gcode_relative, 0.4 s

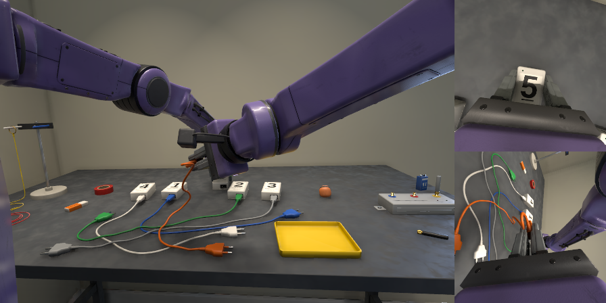R 417 285 179, 6 93 -37, 6 37 93, 10. L 708 554 29, 40 39 -83, 70 -72 0, 54. Camera 136 -117 287, 66 73 -18, 74 -68 -4

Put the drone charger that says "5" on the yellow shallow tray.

T1 G91 G1 X0.0 Y0.0 Z0.0 A0.0 B0.0 C0.0 S0.0
T2 G91 G1 X0.4 Y0.0 Z6.9 A0.2 B0.0 C0.0 S44.4
